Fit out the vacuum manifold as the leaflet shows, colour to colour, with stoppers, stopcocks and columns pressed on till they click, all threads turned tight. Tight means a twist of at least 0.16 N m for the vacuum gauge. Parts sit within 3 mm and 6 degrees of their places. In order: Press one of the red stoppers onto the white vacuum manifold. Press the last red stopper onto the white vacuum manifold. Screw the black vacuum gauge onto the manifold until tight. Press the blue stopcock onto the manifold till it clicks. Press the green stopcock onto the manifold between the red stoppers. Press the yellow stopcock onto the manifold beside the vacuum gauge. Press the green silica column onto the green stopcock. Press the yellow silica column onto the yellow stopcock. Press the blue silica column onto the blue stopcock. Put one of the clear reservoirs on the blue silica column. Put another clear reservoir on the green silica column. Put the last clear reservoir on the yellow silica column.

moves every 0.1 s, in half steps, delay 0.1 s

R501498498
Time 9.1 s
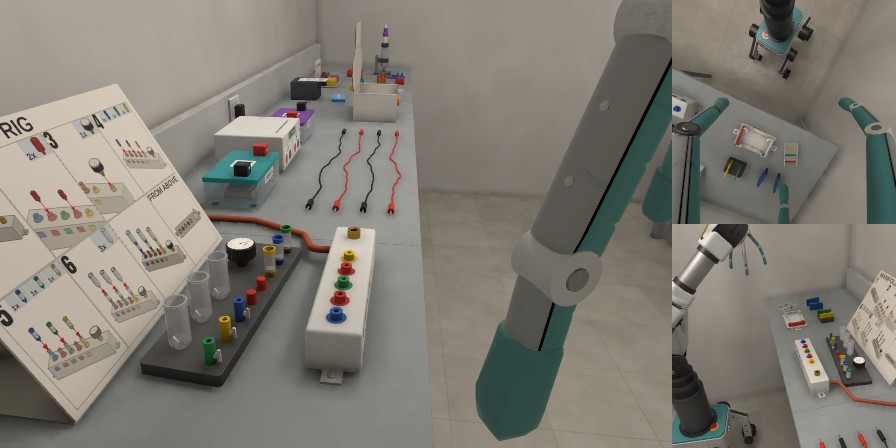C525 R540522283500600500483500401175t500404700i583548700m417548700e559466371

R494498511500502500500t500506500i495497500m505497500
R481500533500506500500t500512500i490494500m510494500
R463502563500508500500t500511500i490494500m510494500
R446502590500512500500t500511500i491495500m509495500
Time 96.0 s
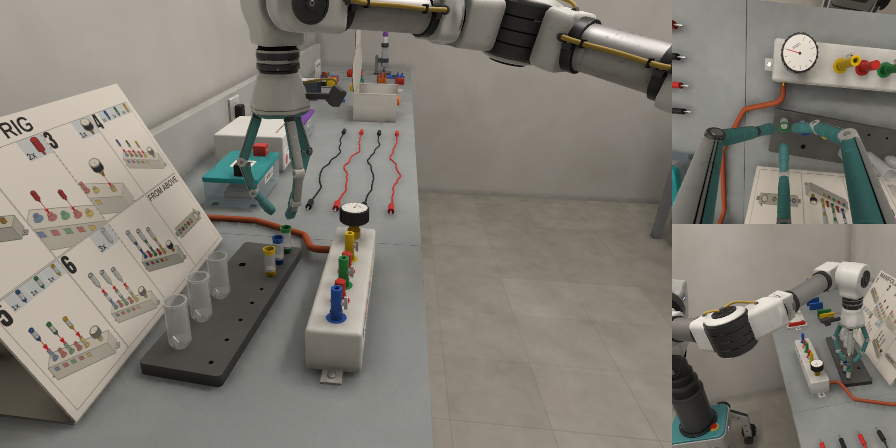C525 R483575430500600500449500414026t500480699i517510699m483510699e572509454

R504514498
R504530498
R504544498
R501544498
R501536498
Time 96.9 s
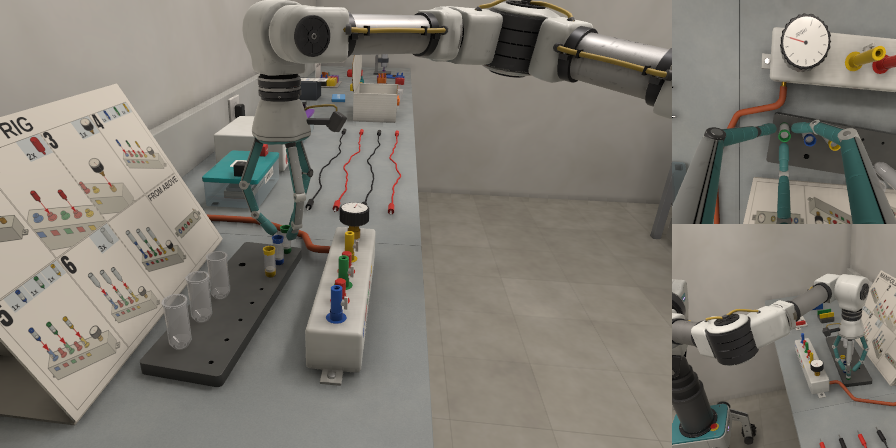C525 R483584430500600500449500414026t500480699i517510699m483510699e573514456

hold
R501498498
hold
Rt500502500i498499500m502499500
Rt500504500i496498500m504498500
R502494497i496498500m504498500
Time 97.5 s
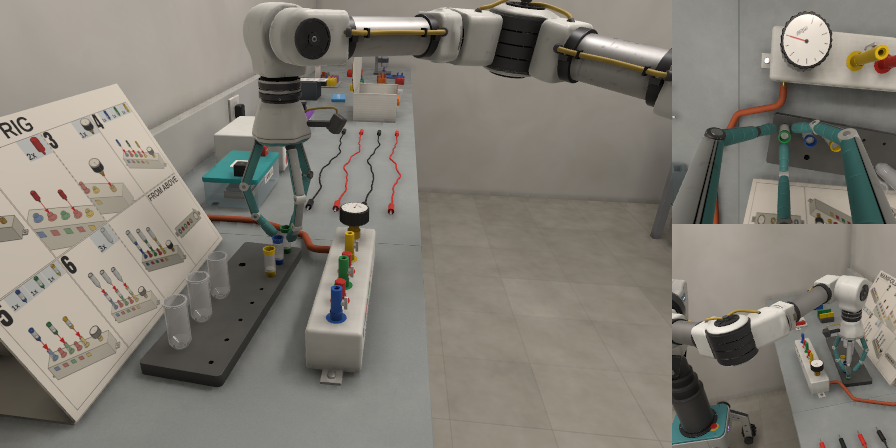C525 R483584430500600500449500414025t500481699i517509699m483509699e573514456

Rt500504500i496498500m504498500
R502490497t500504500i496498500m503498500
R502478497t500501500i497499499m503498499
R504460495t500505498i492495497m509495497e495482493
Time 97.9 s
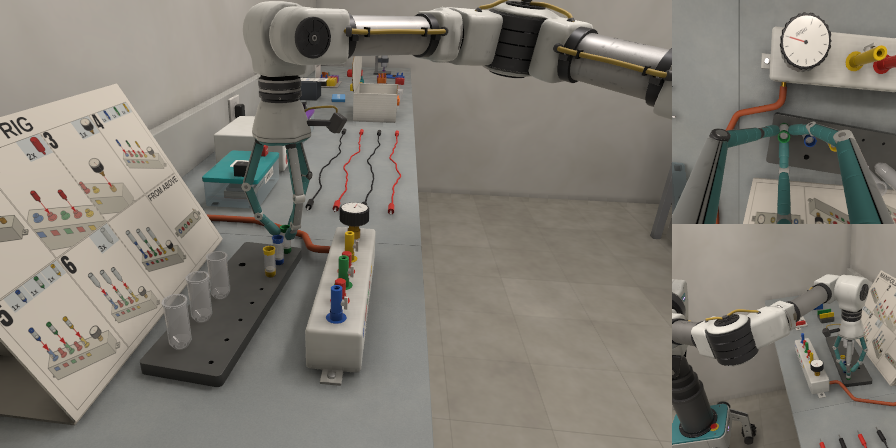C525 R484584430500600500449500414014t500486699i512507699m488507700e573513456

R508434486500502500500t500511496i486492494m515492494e501468493
R515410471t500513495i484491493m516491493
R531400448500504500500t500512496
R541402426500504500500i485490493
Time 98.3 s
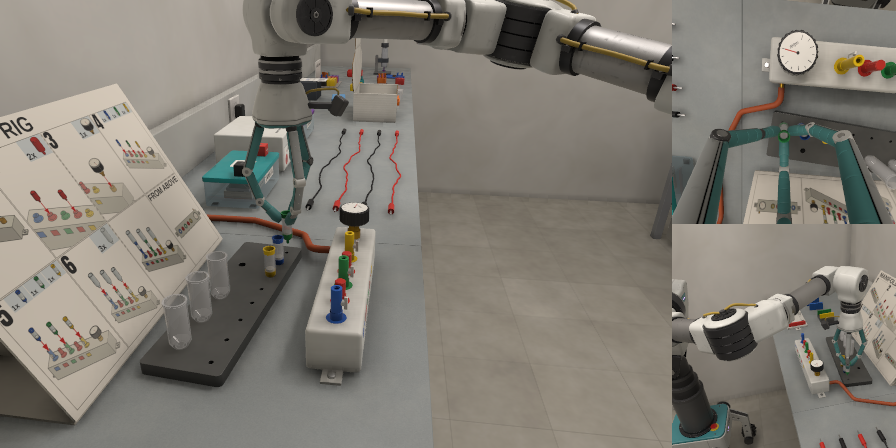C525 R484576429500600500448500415011t500488698i510506699m491506699e573509455

R555416406501506498500
R562430393501506498500
R567448384501506498500e502470491
R569462381500506500500e502472491
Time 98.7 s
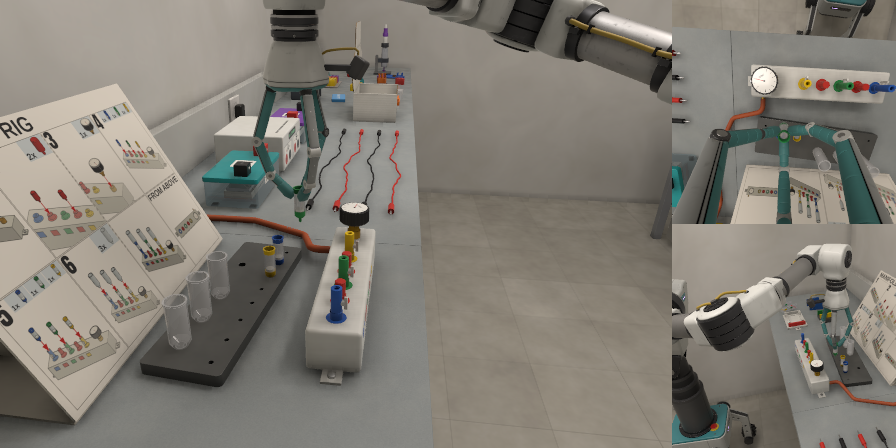C525 R493561414500600500445500416010t500488698i510506698m491506698e574502454

R568480383498506499500e497474488
R566494389498506499500
R554512410
R538520436498504499500
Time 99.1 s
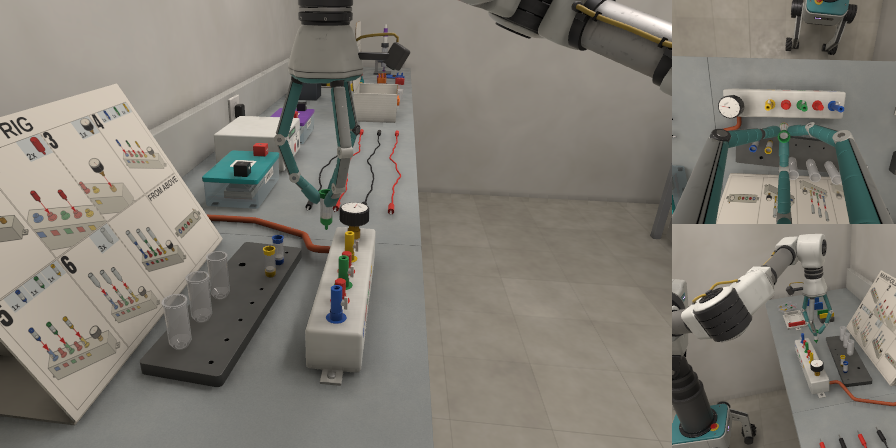C525 R503558396500600501443500418010t500488698i510506698m491506698e574498452

R523518462
hold
hold
hold
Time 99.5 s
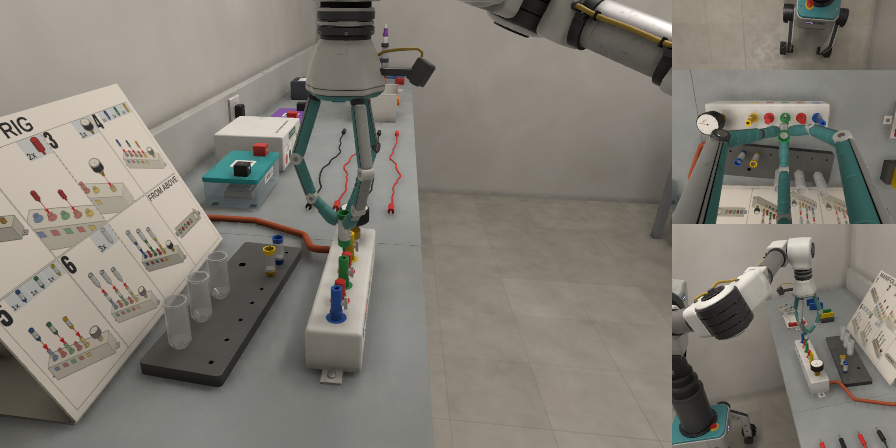C525 R507561390500600500442500419010t500488698i510506698m491506698e573498452

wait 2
R502500497
R501504496
R501510496
R502514497
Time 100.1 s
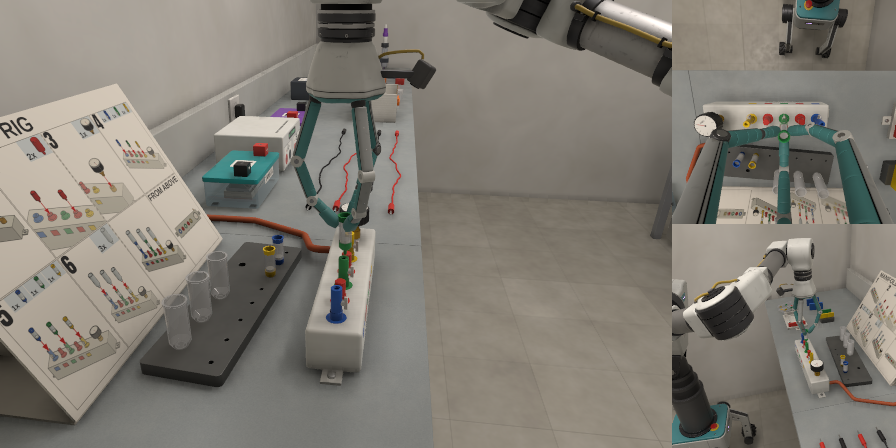C525 R507561389501600500441500419010t500488698i510506698m491506698e573499452

hold
Ri485489493m514491494
hold
hold
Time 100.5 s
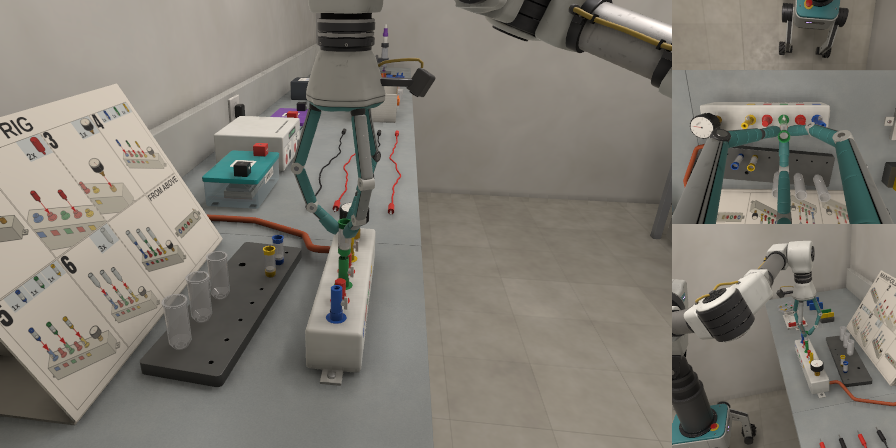C525 R507563389501600500441500419010t500488698i511506698m491505698e573500452

R501500498t500509497i489492495m510493496
Rt500503499i496497499m504498499
Rt500499500i501500500m499500500
Rt500499500i501501500m499501500
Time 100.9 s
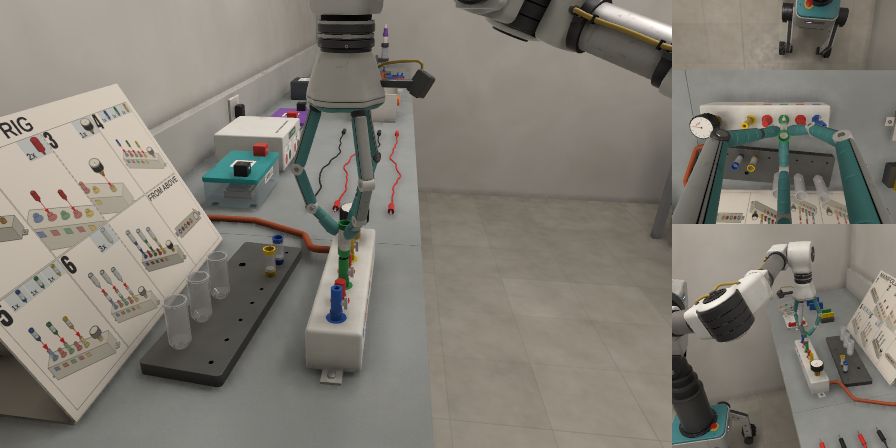C525 R507564389501600500442500419012t500487698i511506699m490506699e573500452

R501494498t500498500i501501500m499501500
R501490498t500498500i502501500m498501500
R501484498t500497500i503501500m497501500
R502478497i503502500m496502500
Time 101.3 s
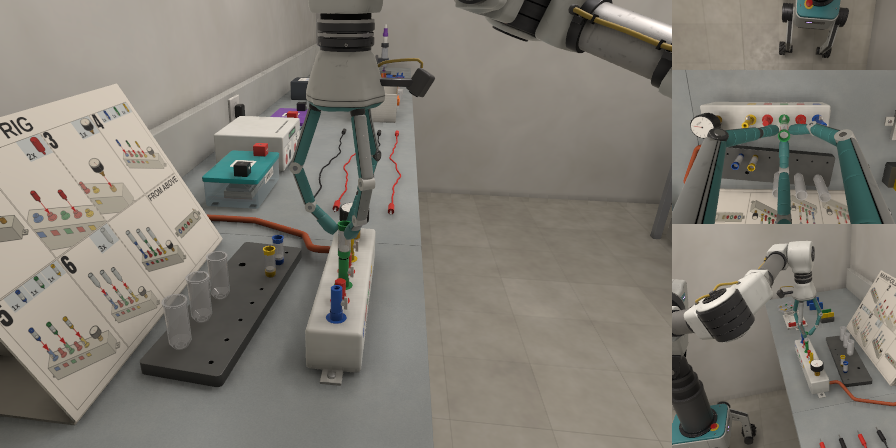C525 R507563390501600500441500419017t500484699i514507699m488507699e573500452

R502476497t500498500m496502500
R502476497t500498500i502502500
R502482497t500498501
hold
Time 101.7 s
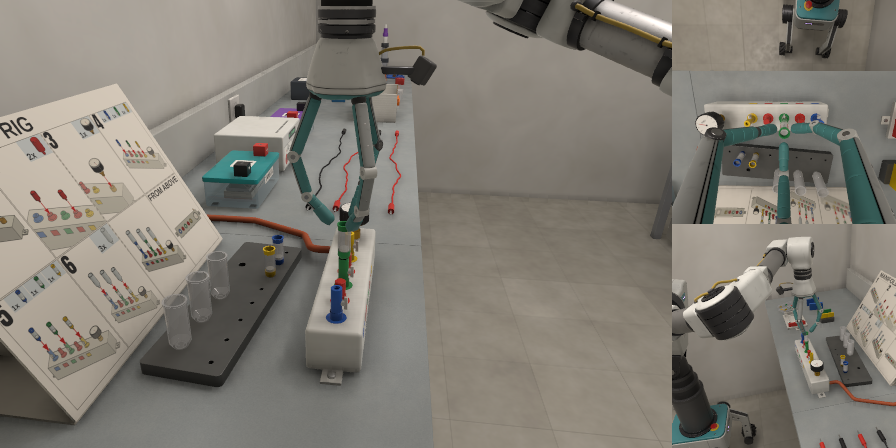C525 R507559389501600500442500419025t500481699i517510699m484509699e573498452

R501494498m499501501
hold
hold
Rt500505500i496498501m505497500
hold
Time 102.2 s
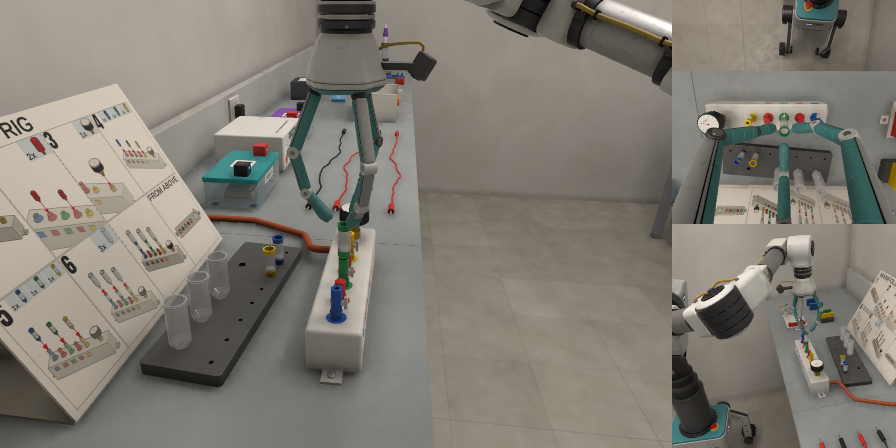C525 R507559389501600500442500419024t500482700i516509699m484509700e573498451

Rt500505500i496498500m505497500
Rt500505500i495497500m505497500
Rt500505500i495497500m505497500
Rt500505500i495497500m505497500
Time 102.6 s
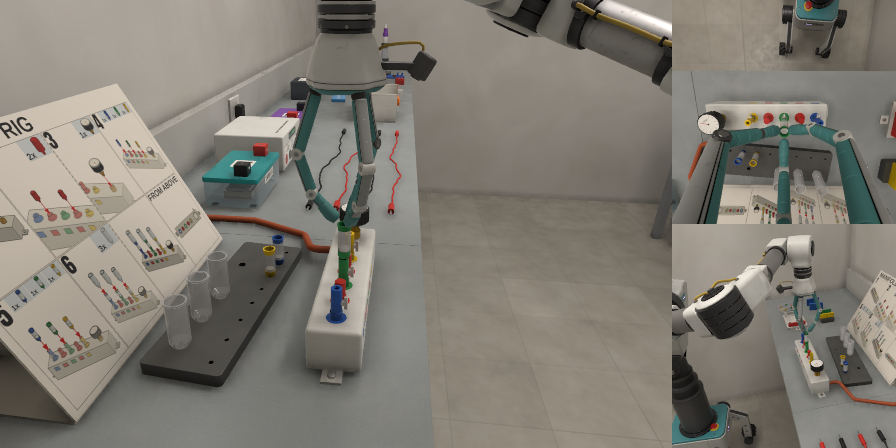C525 R507559389501600500442500419011t500488700i511506700m490506700e573498451

Rt500505500i495497500m505497500
Rt500505500i495497500m505497500
Rt500505500i495497500m504498500
Rt500505498i494496497m507496497
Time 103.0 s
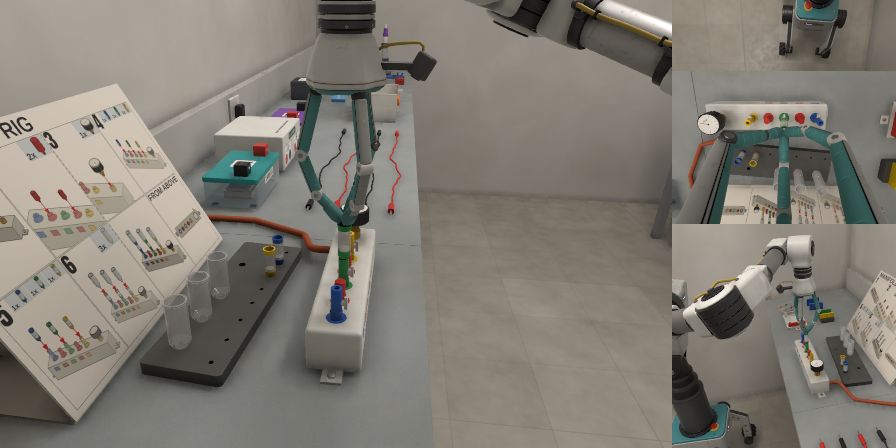C525 R507559389501600500442500419000t500494700i506503701m495503701e573498451

R501500498t500506498i492495497m508495497
R501506498t500506498m508495497
R501512498m508495497
R502516497i493496497
R502520497t500508497i490494495m510494495
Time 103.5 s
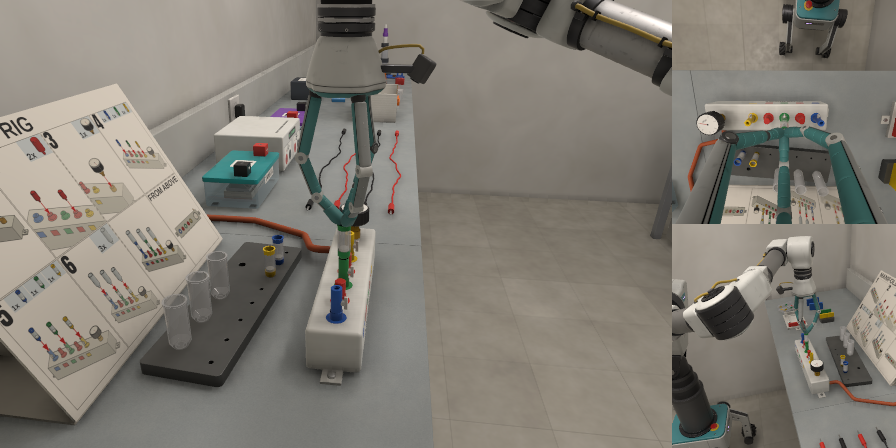C525 R507560390500600500442500419000t500495700i505503700m496503700e573498452

R500526497t500512495i484491492m517490492
R500530497t500515494i481488490m520488490
R500536497i481488491
R501524496m519488491e502506504
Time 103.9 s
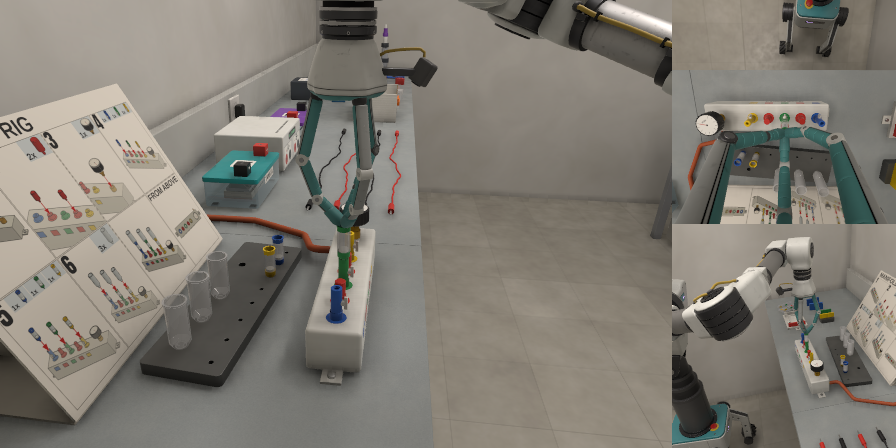C525 R507560390500600500441500419000t500496698i504503699m497503700e573499452

R500504497
R500494497
R501492496
hold
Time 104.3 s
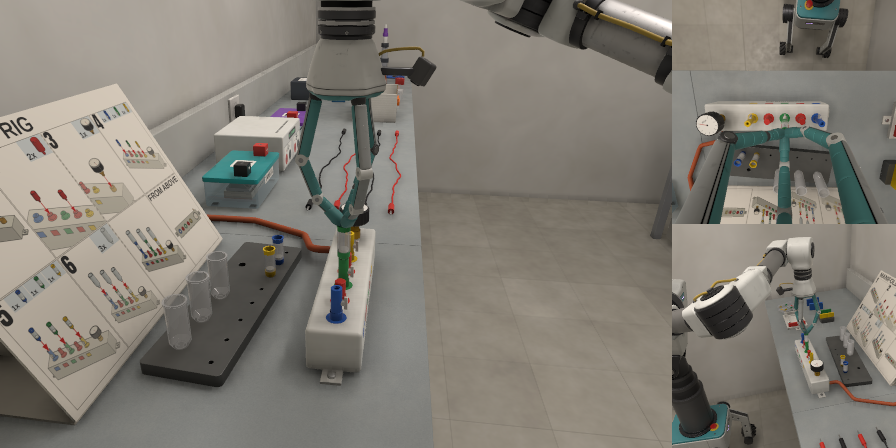C525 R507560390501600500441500419000t500496698i504503699m496503700e573498451

Ri481489491
Rt500513496i483490492m518489492
Rt500514495i481489491m519488491
hold
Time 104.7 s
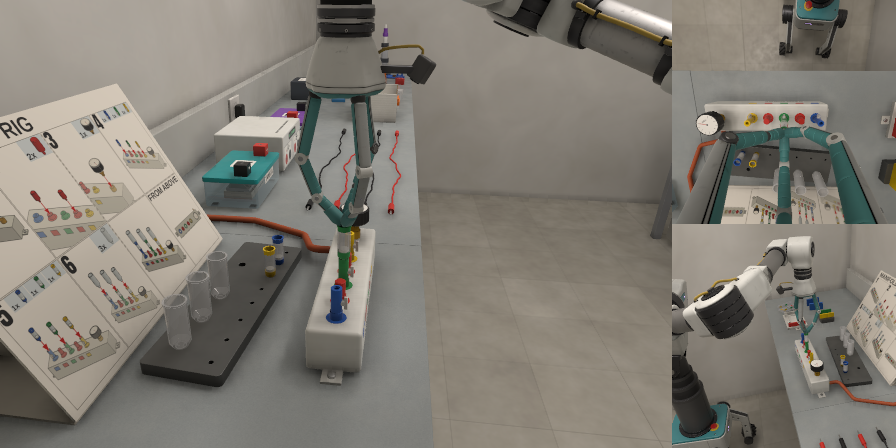C525 R507560389501600500442500419000t500496699i504503700m496503700e573498451

R496492502502504501500t500512495i484491492m516490492
R488484508502508501500t500501498i495497496m505497496
R467480525500512500500t500489500i508504499m492504499
R443486546500516500500t500485501i512507500m487507500
R418502565500520500500
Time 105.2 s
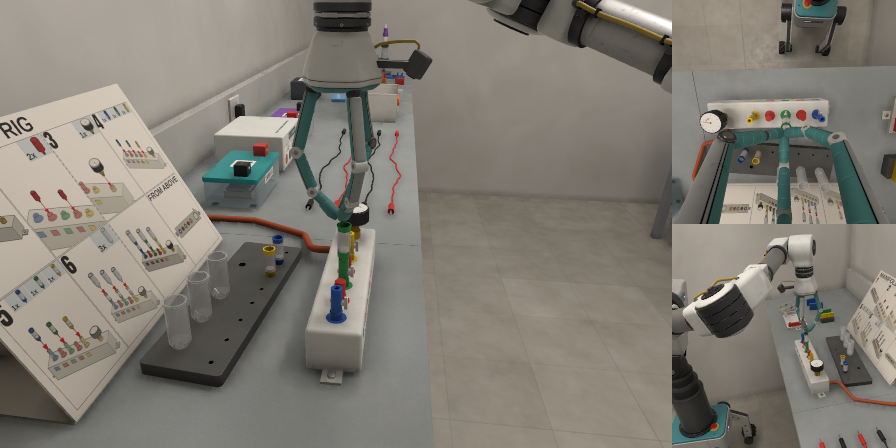C525 R505558391500600500439500421001t500492698i506503698m495503699e573497451

R403524576500522500500e474520484
R401544579502522501500
R405564578502522501500
R423574564502520501500
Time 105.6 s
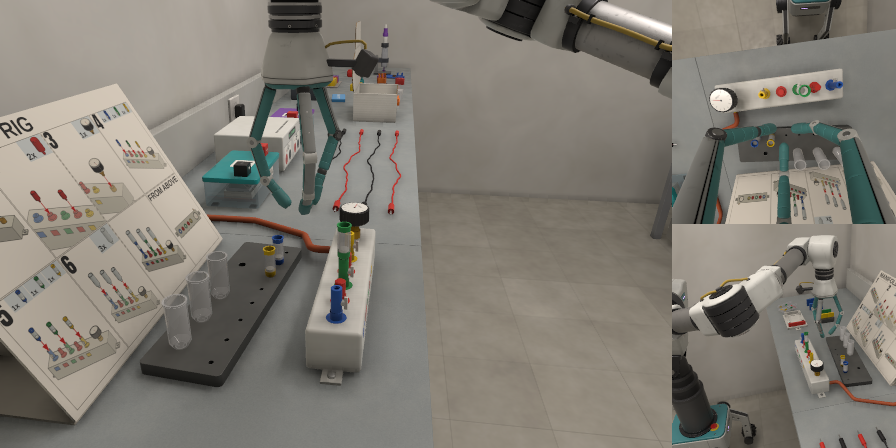C525 R491561402501600499430500428026t500480700i517510699m483510700e569500449

R448576543502518501500
R470562525502514504500
hold
hold
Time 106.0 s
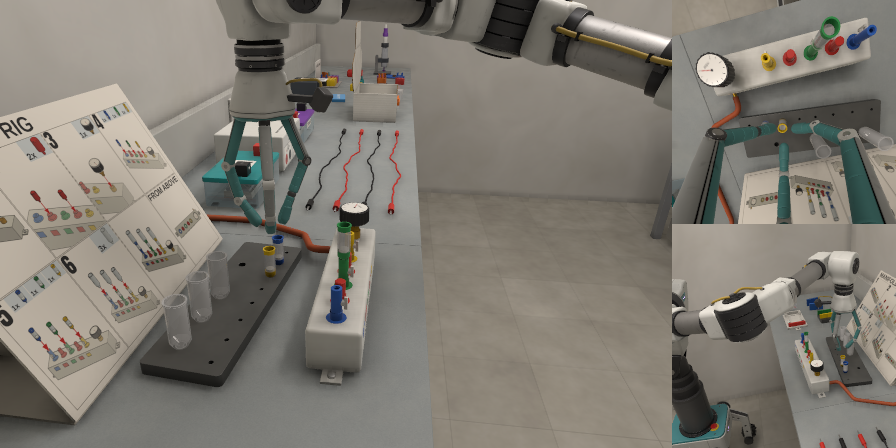C525 R480572411501600500423501436026t500480700i517510699m483510700e565506447

R501504498502502501500
hold
hold
hold
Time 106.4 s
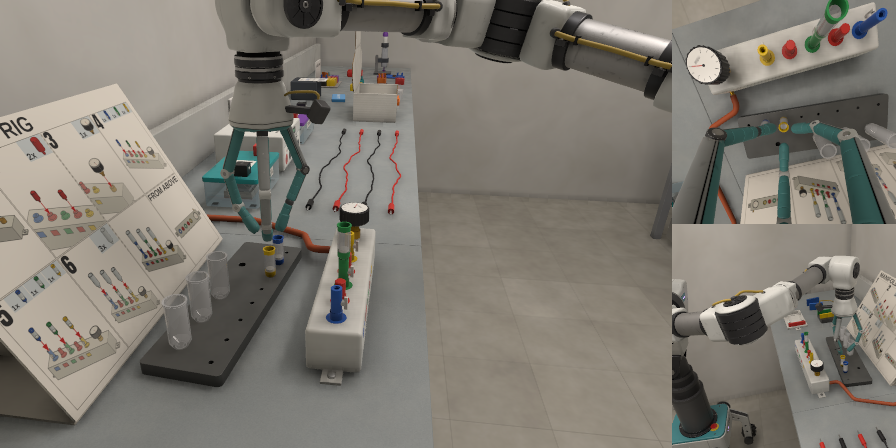C525 R480575411500600500422500437026t500480700i517510699m483510700e565507447

R503514500
R503530500e502510504
R503542500
R503544500
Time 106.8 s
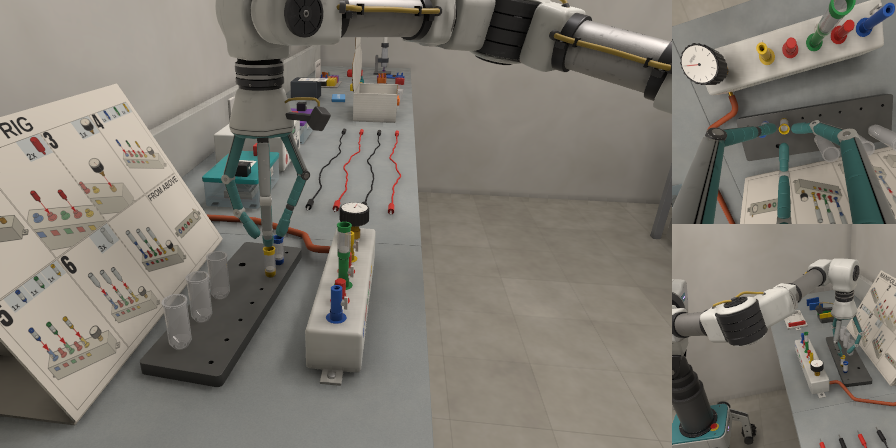C525 R480579412500600500422500437026t500480700i517510699m483510700e565508448

R502534497
R504526498
R501514498
hold
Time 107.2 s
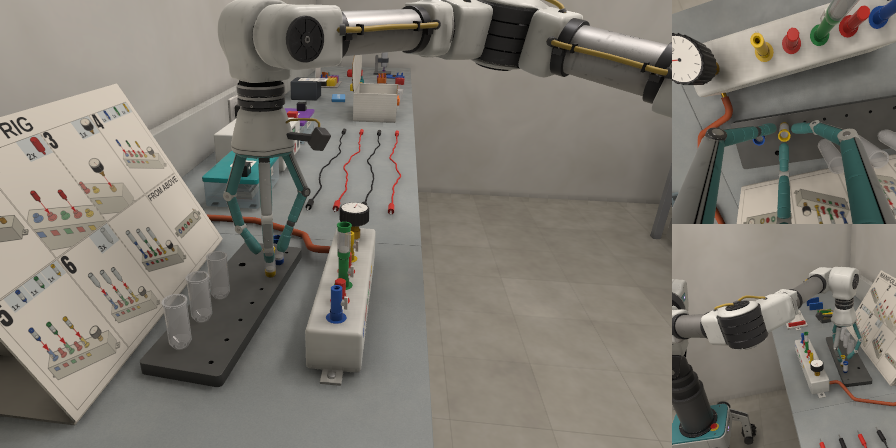C525 R480583412500600500422500437026t500480700i517510699m483510700e565510448

R501502498
hold
hold
hold
R502496497t500503500i498499500m503498500
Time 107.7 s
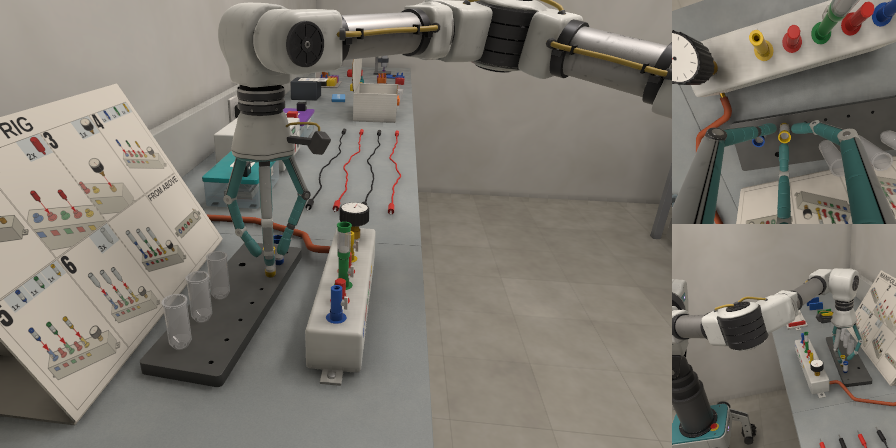C525 R480584412500600500422500437026t500480700i517510699m483510700e565511448

R502494497t500505500i496498500m505497500
Rt500505500
R501490498t500505500i496498500m504498500
R501480498t500502499m503498499
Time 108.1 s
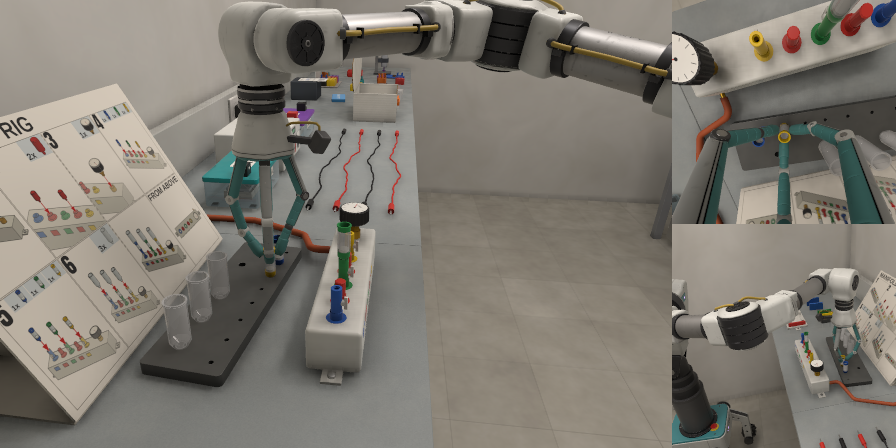C525 R480584412500600500422500437016t500486700i513508699m488507700e565510448

R504464498t500507498i492495498m509495497
R512440497500496500500t500511496i486492494m515491494
R525416494500494500500t500513495i484490493m517490493
R546402491500490500500i484490493e527462514
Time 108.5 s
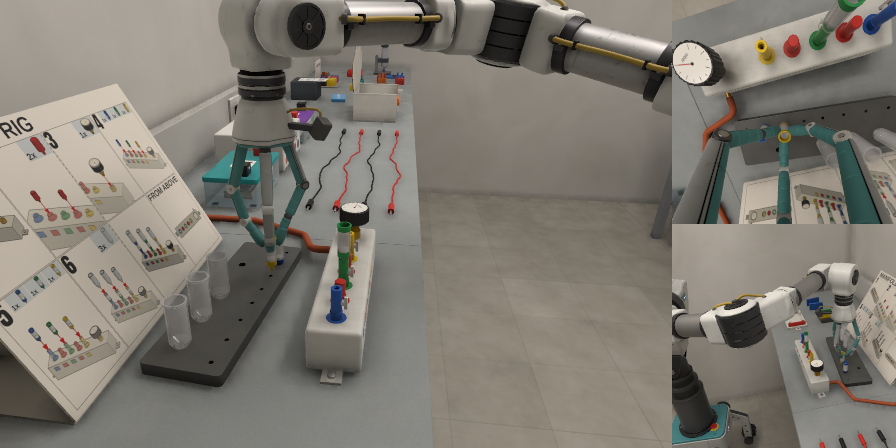C525 R480578412500600500423500437011t500488699i511507699m490506699e565509448

R567400487500488500500m515491493e538460523
R589410484500486500500e554464535
R603426483500486500500e560470540
R609448482501486498500
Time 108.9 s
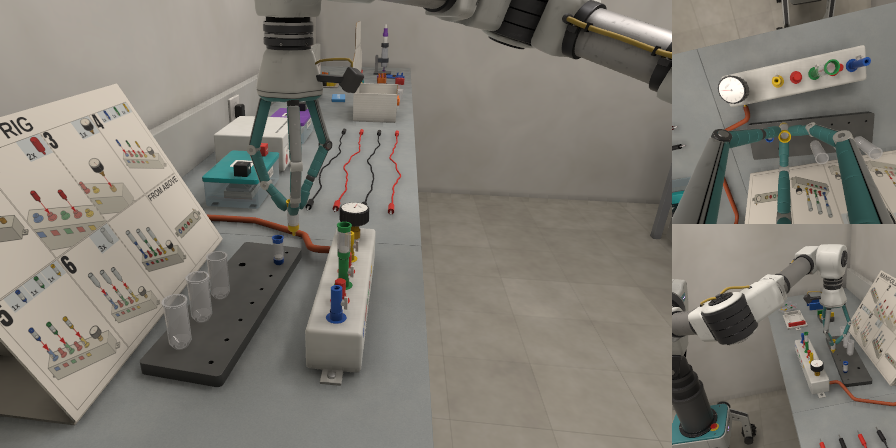C525 R491563410499600500427500432010t500489698i511507699m491506699e571502452

R603472483500486497500
R581494485500486497500
R557510489498488499500
R531512494
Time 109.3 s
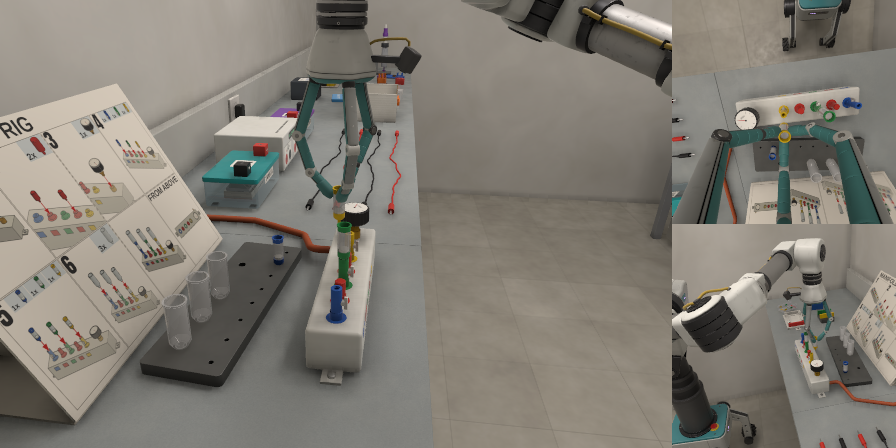C525 R506559408499600500432500426010t500489698i511507699m491506699e581500458

hold
R505502497
hold
Ri484489493
hold
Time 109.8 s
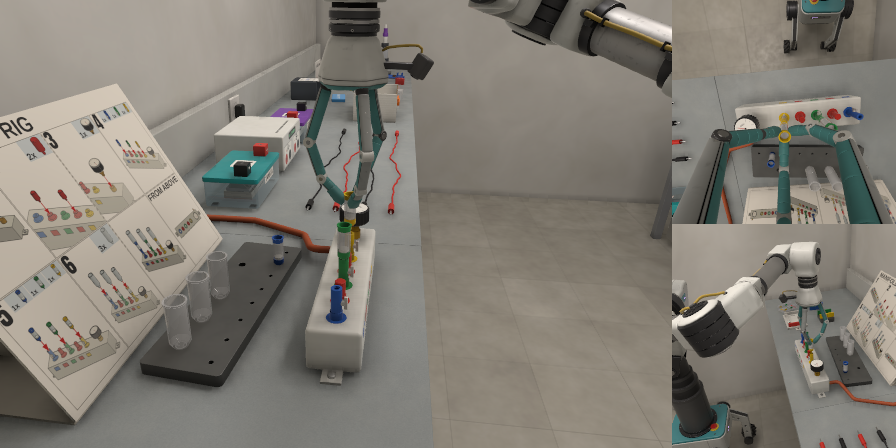C525 R508561407500600500434500425010t500489698i511507699m491506699e583502460

hold
R502500497
R502504497
R502510497
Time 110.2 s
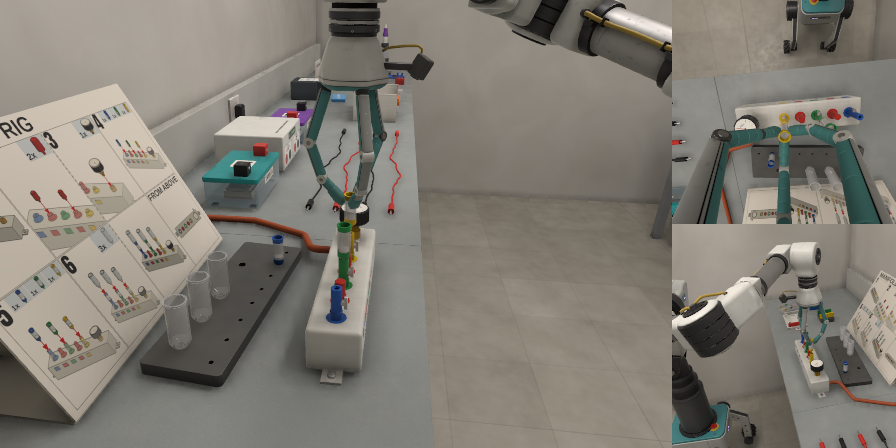C525 R508561407500600500434500425010t500489698i511507699m491506699e583502460

R502512497
R502510497
hold
hold
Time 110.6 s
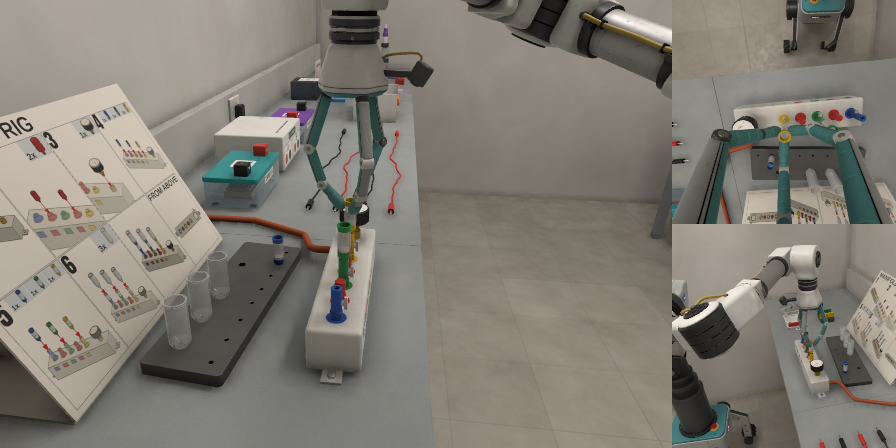C525 R509563407500600500434500425010t500489698i511507699m491505699e583503460

hold
hold
R501498498t500506498i492494496m508496497
R501500498t500500499i500500501m500500501
Rt500499500i501501500m499500500
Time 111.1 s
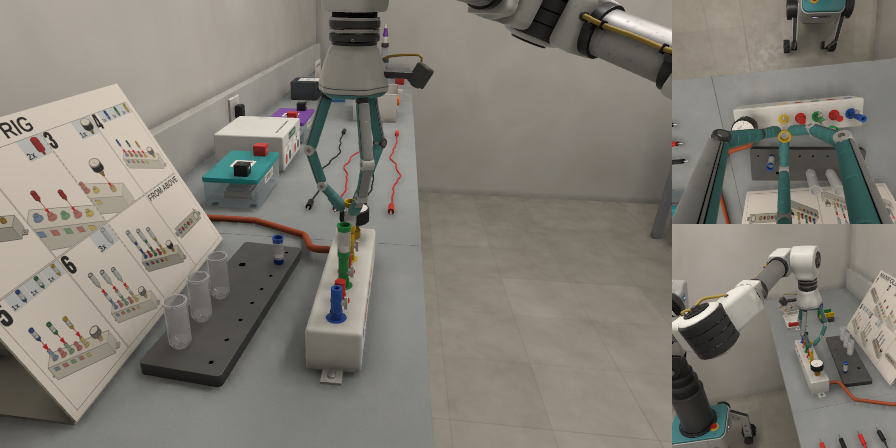C525 R509563407500600500434500425011t500488698i512507699m491506699e583503460

Rt500499500i501501500m499500500
R501494498t500498500i501501499m498501499
R502490497t500497500i502501500
R502484497t500495500i504502500m495503500
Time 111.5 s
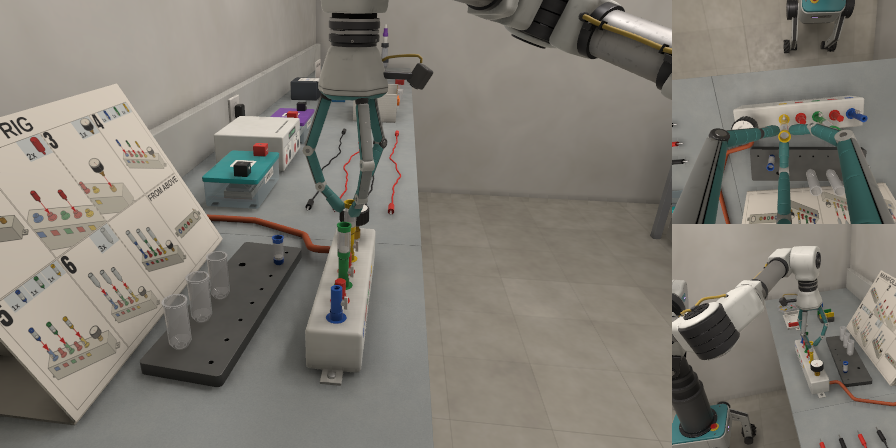C525 R508563407500600500434500425017t500485698i514508699m488507699e583503460

R502478497t500496501
R501474498m496502501
R501474498
Rt500499500
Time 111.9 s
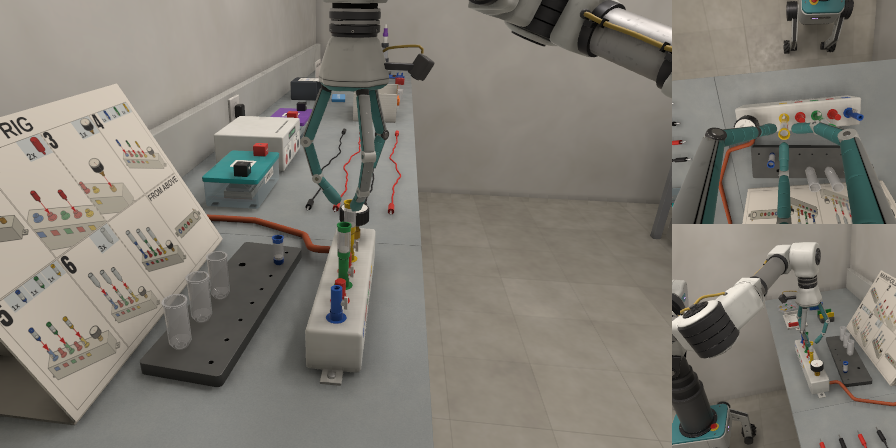C525 R509560407500600500434500425026t500481699i517510699m483510700e583502460

hold
hold
hold
Rt500502500i498499500m503498500
Rt500504500i496498500m505497500
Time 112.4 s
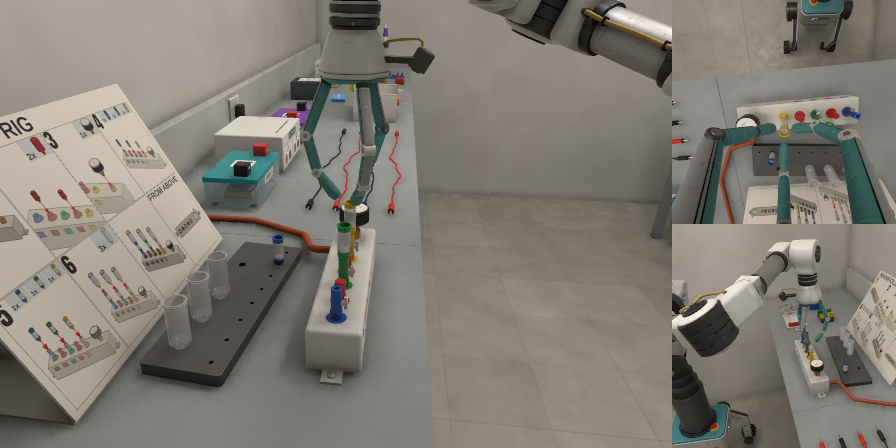C525 R509559407500600500434500425026t500480699i517510699m483510700e583501460

Rt500504500
Rt500504500i496498500m505497500
Rt500504500i496498500m505497500
Rt500504500i496498500m505497500
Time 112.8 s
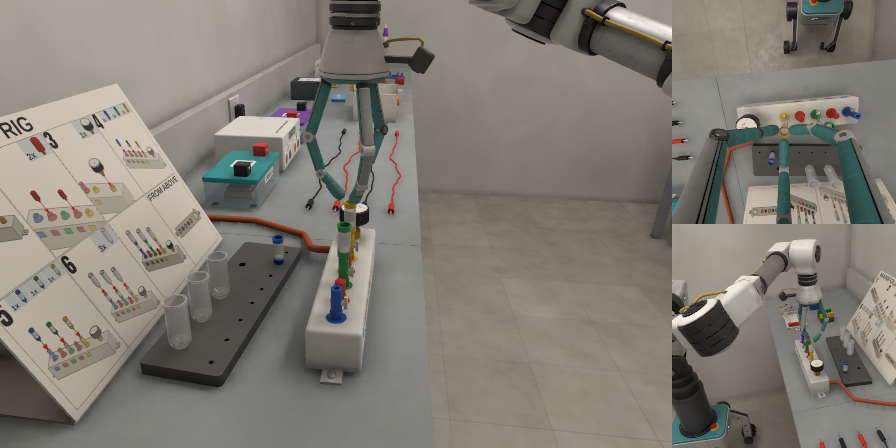C525 R509559407500600500434500425014t500486699i512507699m489506700e583501460

Rt500504500i496498500m505497499
Rt500504500i496497500m505497499
Rt500504500m504498500
Rt500504500i496497500
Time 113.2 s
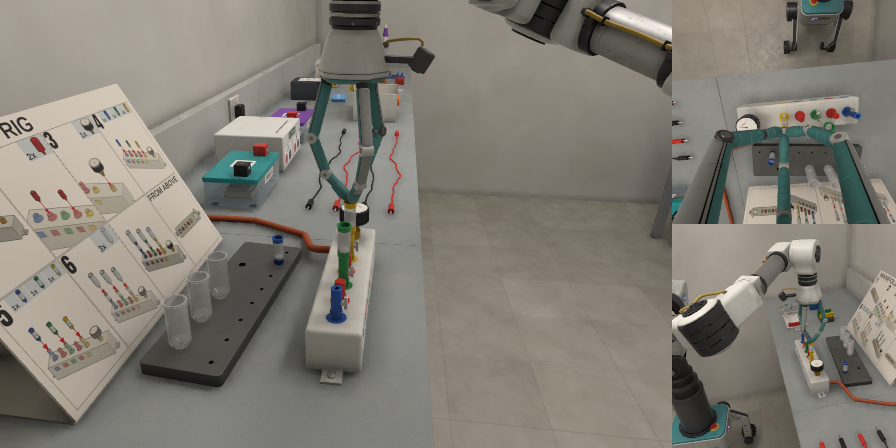C525 R509559407500600500434500425002t500491699i507504699m496502699e583501460

Rt500504500i496498500m502499500
R502502497t500505500i495498500
R501508498t500503499i495498498m506497498
R501514498t500505498i493496497m508495497e502502501
R500516497t500505498
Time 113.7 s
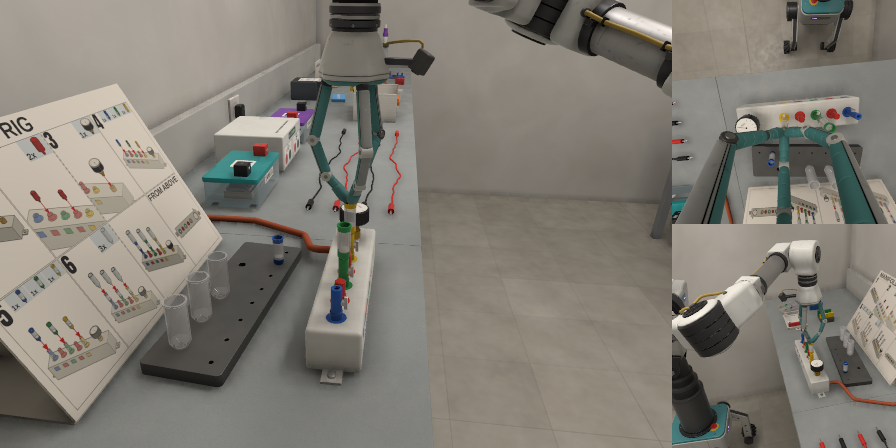C525 R509560407500600500434500425000t500494700i505503700m496503700e583501460

R501522496t500510496i487492494m513492494
R500528497t500514494i481489491m519488490
R500532497t500514495m519488491
R500530497
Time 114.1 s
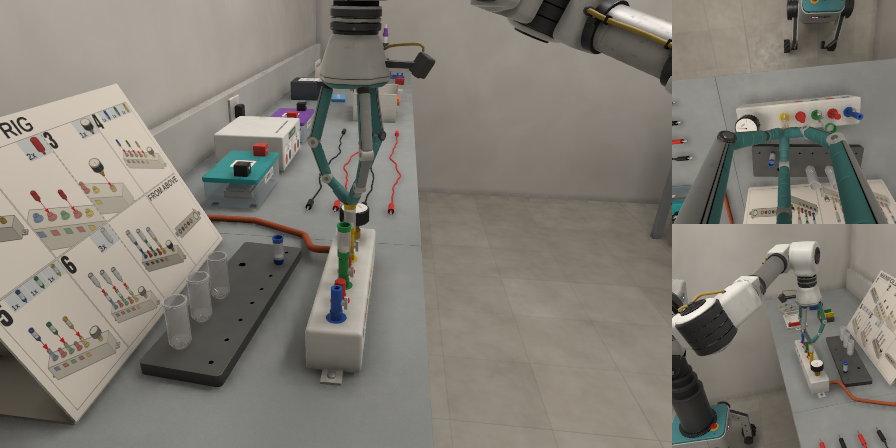C525 R509560408499600500434500425000t500495698i504503699m497502699e583501460

R500514497
R500496497
R500492497
R501492496
